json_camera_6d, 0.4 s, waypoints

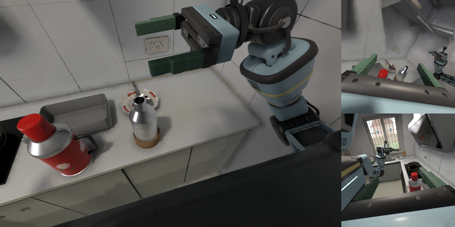R -34 -109 235, -96 26 -14, -29 -77 57, 110. L -454 11 127, 37 -66 66, 92 15 -37, 110. Base. Head -16 49. Camera 610, 0 -65 -76
{"right": {"position": [-0.034, -0.109, 0.235], "rotation": [-0.046, -0.586, -0.809, -0.291, -0.767, 0.572], "gripper": 0.110}, "left": {"position": [-0.454, 0.011, 0.127], "rotation": [-0.147, -0.740, -0.657, 0.917, 0.147, -0.370], "gripper": 0.110}, "base": [0.000, 0.000, 0.000], "head": [-0.272, 0.859]}

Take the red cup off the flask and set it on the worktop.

{"right": {"position": [-0.036, -0.108, 0.234], "rotation": [-0.048, -0.587, -0.808, -0.289, -0.766, 0.573], "gripper": 0.110}, "left": {"position": [-0.455, 0.012, 0.127], "rotation": [-0.146, -0.741, -0.656, 0.918, 0.145, -0.369], "gripper": 0.110}, "base": [0.005, 0.060, 0.006], "head": [-0.271, 0.859]}
